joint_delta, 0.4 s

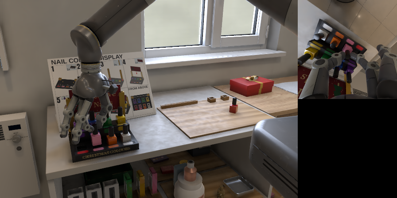R joints -32 51 20 77 -35 64 -91, 530 467 903, -2 2 -100, -62 79 3, 10, tips 0 -17 175, 30 95 176, 0 17 177, -30 95 176. Torso joints 775. Camera -232 450 1260, 92 -20 -34, -21 -98 -1

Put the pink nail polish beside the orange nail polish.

R514501506522516460517490t500526487i500500500m500460477r500500500
